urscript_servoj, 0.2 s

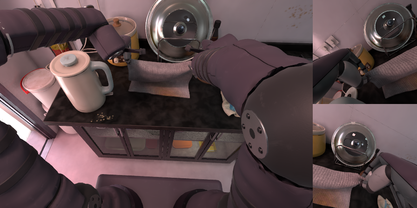R joints -84 32 -77 125 -21 -1 52, 606 -135 1001, 28 19 -94, 94 -24 23, 0, tips 16 33 140, 15 47 141, 7 38 66, -9 37 57, -23 35 52. L joints 9 10 22 108 110 -28 -122, 610 148 1002, 25 0 -97, -97 -4 -25, 0, tips 15 -34 140, 15 -48 142, 7 -37 66, -9 -36 58, -23 -35 52. Torso joints 431. Camera 45 4 1466, 59 3 -81, 5 -100 0
servoj([-1.4685, 0.5505, -1.3377, 2.1798, -0.3592, -0.0228, 0.9119]) # right
rq_move(255) # right
set_thumb([0.016, 0.033, 0.140]) # right
set_index([0.015, 0.047, 0.141]) # right
set_middle([0.007, 0.038, 0.066]) # right
set_ring([-0.009, 0.037, 0.057]) # right
set_little([-0.023, 0.035, 0.052]) # right
servoj([0.1561, 0.1732, 0.3811, 1.8800, 1.9270, -0.4858, -2.1332]) # left
rq_move(255) # left
set_thumb([0.015, -0.034, 0.140]) # left
set_index([0.015, -0.048, 0.142]) # left
set_middle([0.007, -0.037, 0.066]) # left
set_ring([-0.009, -0.036, 0.058]) # left
set_little([-0.023, -0.035, 0.052]) # left
set_torso([0.431])

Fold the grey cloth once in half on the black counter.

servoj([-1.6966, 0.4541, -1.5185, 2.1577, -0.4156, 0.0706, 0.8233]) # right
set_thumb([0.020, 0.075, 0.119]) # right
set_index([0.024, 0.006, 0.112]) # right
set_ring([-0.009, 0.036, 0.058]) # right
servoj([0.1833, 0.0581, 0.4133, 1.8735, 2.1003, -0.4929, -2.3173]) # left
set_thumb([0.020, -0.076, 0.119]) # left
set_index([0.025, -0.006, 0.112]) # left
